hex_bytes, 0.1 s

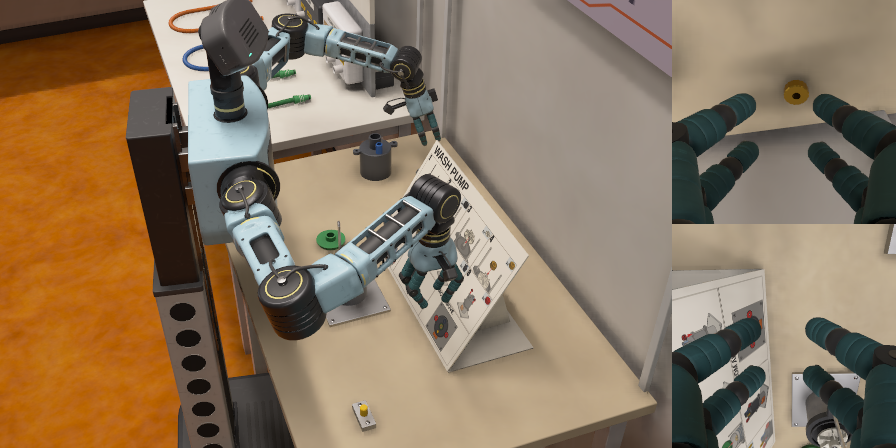R 133 1072 1130, 0 100 0, -95 0 -30, 27, tips 19 -22 131, 19 21 131, -19 21 131, -19 -21 131. L 198 1193 1867, 29 96 3, -10 0 99, 35, tips 19 26 131, 19 -25 131, -19 -26 131, -19 25 131. Base. Camera 1277, -3 62 78, 100 4 0

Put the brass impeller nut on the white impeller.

800800800800800800C108008008008008008008008008008008008007C482084B7D07E0774B07800800800800800800800800800800800800800800800
